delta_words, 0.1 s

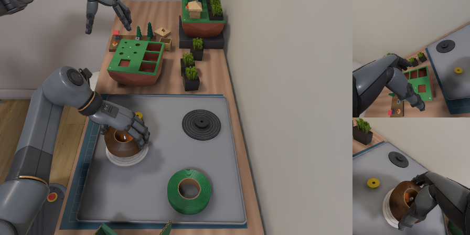R -140 598 448, 1 100 3, 99 -1 -15, 96, tips 14 -15 121, 30 110 122, 6 110 126, -18 103 121. L -199 420 715, 0 100 0, -96 0 -28, 96, tips 17 13 122, 29 -106 123, 6 -107 125, -18 -107 121. Camera 670, 1 76 65, 100 -2 0

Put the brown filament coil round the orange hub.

R left 1 down 5 tipaway 0 close 2t500519504i499490503m500487502r500496501 L right 0
